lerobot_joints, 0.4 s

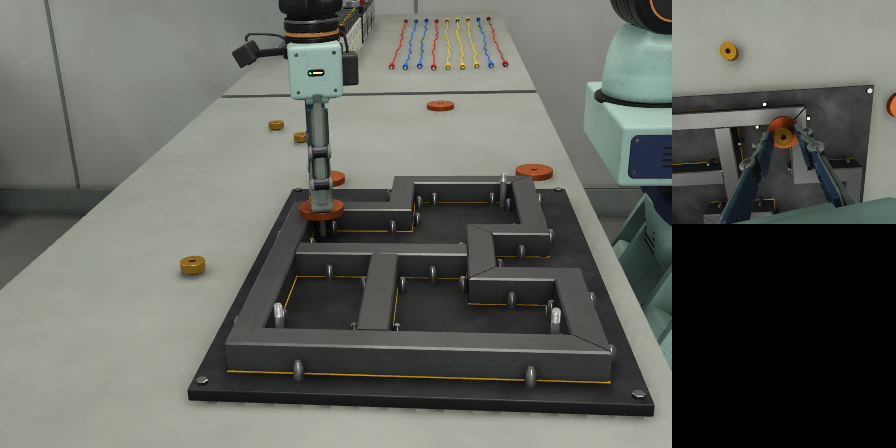R joints -9 34 25 100 -18 50 -149, 473 240 926, 0 0 -100, 20 -98 0, 38. Torso joints 349. Base. Camera 328 1170 1251, 13 -92 -37, -99 -12 -5
{"j1.pos": -9.4, "j2.pos": 34.2, "j3.pos": 25.3, "j4.pos": 99.6, "j5.pos": -18.3, "j6.pos": 50.3, "j7.pos": -148.6, "grip.pos": 28, "t1.pos": 348.7, "forward.pos": 0.0, "left.pos": 0.0, "turn_left.pos": 0.0}

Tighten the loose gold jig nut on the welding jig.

{"j1.pos": -6.3, "j2.pos": 35.0, "j3.pos": 29.4, "j4.pos": 99.7, "j5.pos": -21.1, "j6.pos": 50.6, "j7.pos": -162.9, "grip.pos": 0, "t1.pos": 348.7, "forward.pos": 0.0, "left.pos": -0.1, "turn_left.pos": 0.0}
